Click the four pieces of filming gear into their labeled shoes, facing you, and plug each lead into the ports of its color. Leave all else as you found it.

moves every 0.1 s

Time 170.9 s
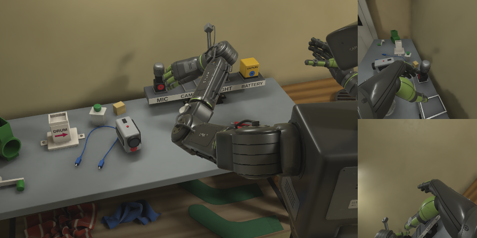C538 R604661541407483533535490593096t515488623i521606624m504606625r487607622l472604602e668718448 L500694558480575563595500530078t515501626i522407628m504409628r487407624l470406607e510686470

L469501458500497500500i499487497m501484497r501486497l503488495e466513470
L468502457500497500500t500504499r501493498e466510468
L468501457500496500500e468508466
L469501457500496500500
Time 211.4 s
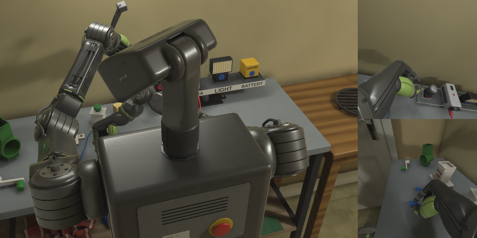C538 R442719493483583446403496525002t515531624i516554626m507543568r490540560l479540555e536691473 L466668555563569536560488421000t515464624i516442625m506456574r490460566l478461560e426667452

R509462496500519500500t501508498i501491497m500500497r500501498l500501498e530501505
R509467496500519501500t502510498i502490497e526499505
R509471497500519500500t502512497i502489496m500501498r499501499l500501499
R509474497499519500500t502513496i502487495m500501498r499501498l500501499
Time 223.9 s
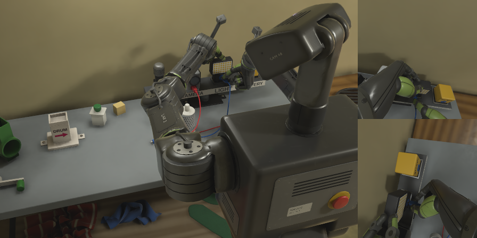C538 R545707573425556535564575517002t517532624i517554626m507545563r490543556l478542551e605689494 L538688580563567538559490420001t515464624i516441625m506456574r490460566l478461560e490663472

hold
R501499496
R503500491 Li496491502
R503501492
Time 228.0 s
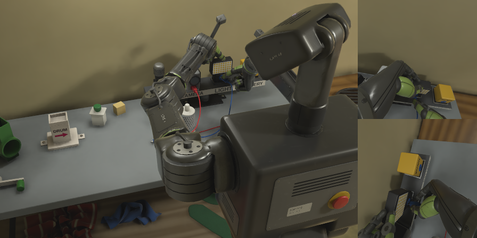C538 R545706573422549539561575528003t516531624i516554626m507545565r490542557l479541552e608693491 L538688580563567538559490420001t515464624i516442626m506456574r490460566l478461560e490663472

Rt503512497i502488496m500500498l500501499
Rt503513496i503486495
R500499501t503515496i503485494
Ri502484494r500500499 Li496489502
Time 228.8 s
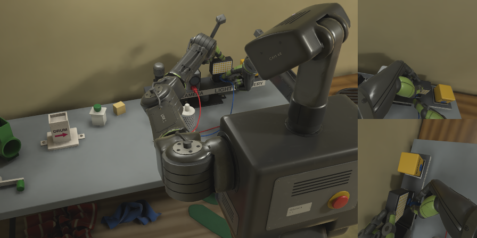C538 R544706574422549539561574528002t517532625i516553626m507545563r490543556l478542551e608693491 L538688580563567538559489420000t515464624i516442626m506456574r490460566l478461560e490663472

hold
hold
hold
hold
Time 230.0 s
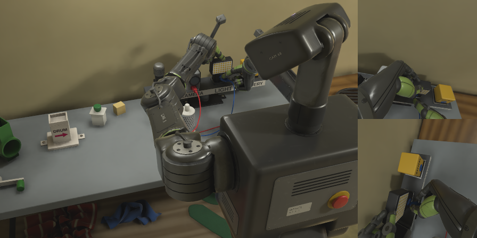C538 R544706574422549539561574528002t518532625i516553626m507545563r490543556l478542551e608693491 L538688580563567538559489420000t515464624i516442625m506456574r490460566l478461560e490663472

Rt499507498i501492497m500500501r500500501
Rt500507498l500499501
Rm500500502
R502500496 Li495489503
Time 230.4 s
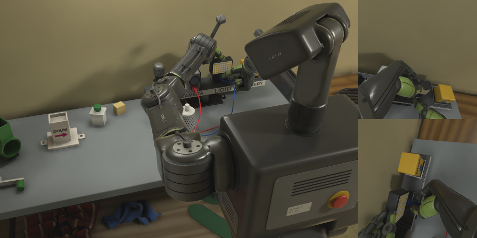C538 R544706574422549539561574528003t517531625i516554626m507545564r490543557l478541552e608693491 L538688580563567538559489420000t515464624i516442625m506456574r490460566l478461560e490663472

R504500490e509504497
R505500490 L499516497
hold
hold
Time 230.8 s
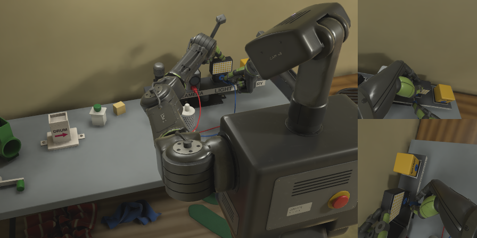C538 R546706571422549539561574528003t517531625i516554626m507545565r490543557l478541552e611694490 L538688580563567538559490420000t515464624i516442627m506456574r490460566l478461560e490663472

Li496488501
R499499500
hold
R500499499500501500500 Li496488501
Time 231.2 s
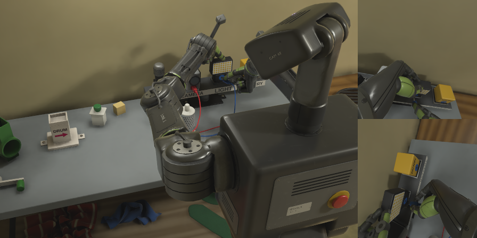C538 R546706571422549539561574527003t517531625i516554626m507545565r490543557l478541552e611694490 L538688580564567538559489420000t515464624i516442626m506456574r490460566l478461560e490663472

R500500499501505500500
R499500498502510501500
R498500498504514501500
R498500497505517501500
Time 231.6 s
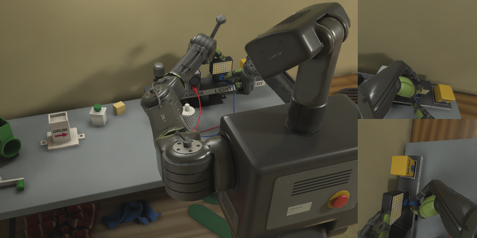C538 R546707571429547553564574520003t517531625i516554626m507545565r490543557l478541552e609696489 L538688580563567538559489420001t515464624i516441625m506456574r490460566l478461560e490663472

R498500497505518501500
R498500497504517501500
R498500498503514501500
R499500499502509501500
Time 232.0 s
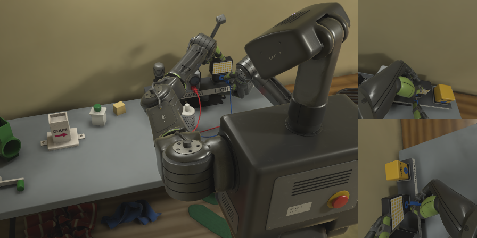C538 R546706570442542570566574510003t517531625i516554626m507545565r490543557l478541552e604699486 L538688580564567538559489420001t515464624i516441625m506456574r490460566l478461560e490663472

R499500500501505501500 Li496490503
hold
hold
hold
hold
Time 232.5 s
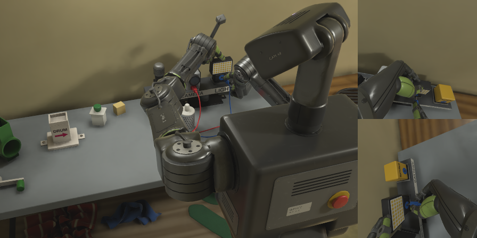C538 R546707570444542572566575508003t517531625i516554626m507545565r490543557l478541552e603699485 L538688580564567538559489420000t515464624i516442626m506456574r490460566l478461560e490663472

R499500504 Li496489501
R498500507500500499500
R497500508
R496500507
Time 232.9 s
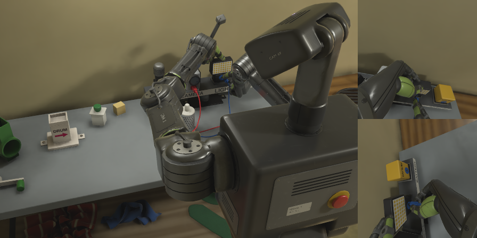C538 R545707573444542572567574508003t517531624i516554626m507545565r490543557l478541552e601698486 L538688580564567538559489420000t515464624i516442625m506456574r490460566l478461560e490663472

R497499505t500508498r500499501l501500501
Rt500510497i502490496l501500500
Rt500511497i502488496m500500499r500500499
Rt501512497i503487495l500501499
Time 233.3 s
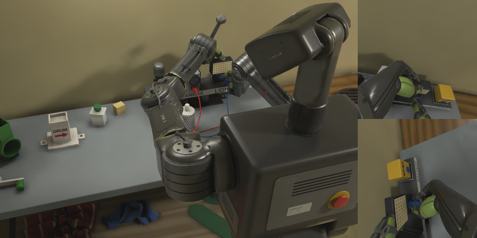C538 R544707573444542572567574508002t515532624i516554626m507545564r490542558l479541552e601697487 L538688580564567538559490420001t515464624i516441626m506456574r490460566l478461560e490663472

Rt501514496i502485494
Rt502515496i503484494m500500499r500501499
Ri503484494
Li496491502
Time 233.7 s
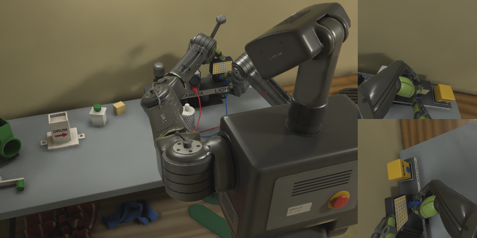C538 R544707573444542571567574508001t514532624i520553626m507545563r490543556l478542551e601697487 L538688580564567538559490420001t515464624i516441626m506456574r490460566l478461560e490663472

hold
hold
R500499502
R501498503e503497503 Li496491501
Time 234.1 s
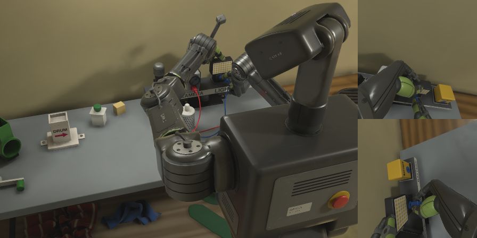C538 R544707574444542571567574508001t513532624i520553626m507545563r490543556l478542551e601697487 L538688580564567538559490420000t515464624i516442626m506456574r490460566l478461560e490663472

R501497503
hold
R498500501
R497502500
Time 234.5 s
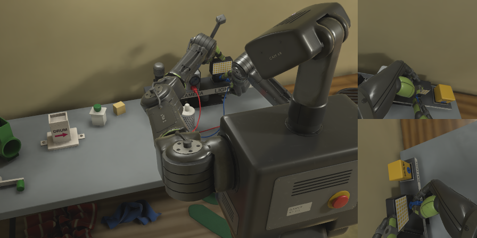C538 R545706574444542572567574508001t513533624i520553626m507545563r490543556l478542551e601697488 L538688580563567538559490420000t515464624i516442625m506456574r490460566l478461560e490663472

hold
R498500501
hold
hold
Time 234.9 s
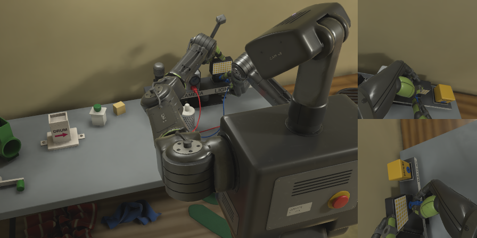C538 R544707574445542572567574508001t513533624i520553626m507545563r490543556l478542551e601697487 L538688580563567538559490420000t515464624i516442625m506456574r490460566l478461560e490663472

hold
R502500495
R504500489
R504500491t503513496i499485494
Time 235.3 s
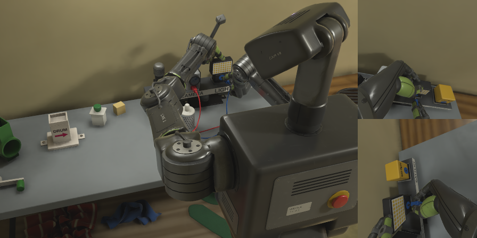C538 R545707571444542572567574508001t513532624i519553626m507545563r490543556l478542551e602698486 L538688580564567538559489420000t515464624i516442625m506456574r490460566l478461560e490663472

Rt502509498i498490497
Rt503508498i500491497
Rm500500501r500499501
R499499500500501500500l501499501
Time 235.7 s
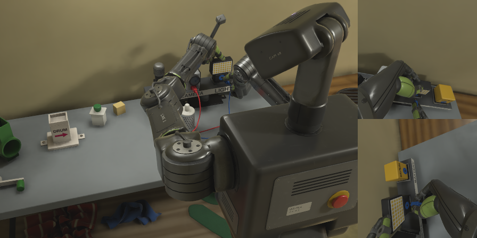C538 R546707571444542572567574508003t514532624i517554626m507545563r490543556l478542551e603699486 L538688580564567538559489420000t515464624i516442625m506456574r490460566l478461560e490663472

R498499500502505500500m500500502
R496500501504508500500
R495500501505510500500 Li496490502
R495499503505510501500
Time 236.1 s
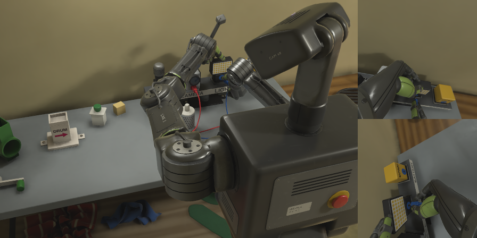C538 R544707572454538580567574504003t514532624i517554626m507545565r490542557l479541552e599699485 L538688580564567538559489420000t515464624i516442625m506456574r490460566l478461560e490663472

R494499505503506501500
R495500507501502500500
R497499506t502509498i501489497
Rt502510498i501488496m500500499
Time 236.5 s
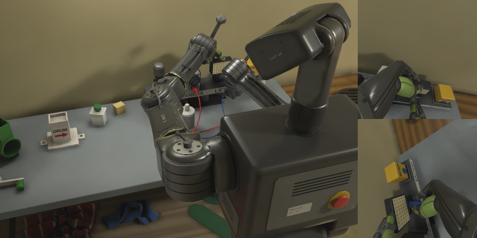C538 R543707573457536582567574503002t513532624i516554626m507545565r490542557l479541552e596698485 L538688580563567538559490420001t515464624i516441626m506456574r490460566l478461560e490663472

Rt502512497i502486495l500501500
Rt503514496i503485495m500500498r499501499l500501499
Rt503517495i503484494 Li496492501
Rt503519494i502483493
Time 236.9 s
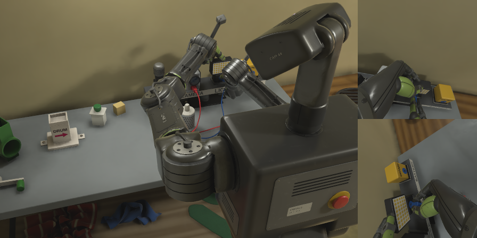C538 R543707573457537582567574503002t512531625i519552626m507545563r490543557l478542551e596698485 L538688580563567538559490420001t515464624i516441626m506456574r490460566l478461560e490663472

Ri501483493r500500499
Rt504518495
Ri496486494
R499500502500500500500
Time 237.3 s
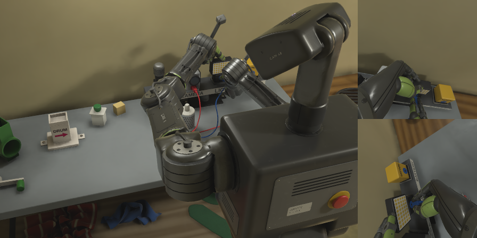C538 R543707574457536583567574503000t509533624i522551626m507545563r490543556l478542551e596698485 L538688580563567538559490420000t515464624i516442625m506456574r490460566l478461560e490663472

Li496492502
hold
hold
hold
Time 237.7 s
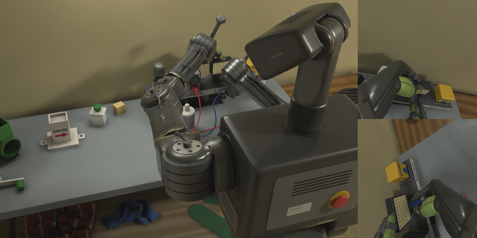C538 R543706574457536583567574503000t508535624i524549625m507545563r490543556l478542551e596698485 L538688580564567538559490420000t515464624i516442626m506456574r490460566l478461560e490663472

hold
hold
R498499501t509520494i496483492 Li496492501
R496498501t510530487i498473484m500500501r500500501l500500501
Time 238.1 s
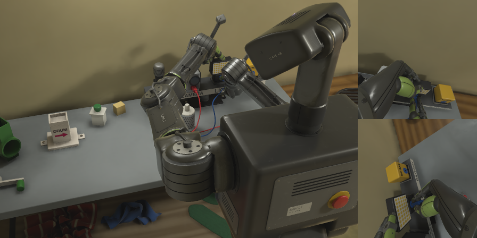C538 R543706574457536583567574503000t510541622i520543623m507545563r490543556l478542551e596698485 L538688580563567538559490420000t515464624i516442626m506456574r490460566l478461560e490663472

R496499502t512537482i502465477
R498499503t510528485m499500500r500501500l501500500
R498499503t509520490i504483487m500500499r500500499l500500499
R498499502t509516492i503486490r500500499
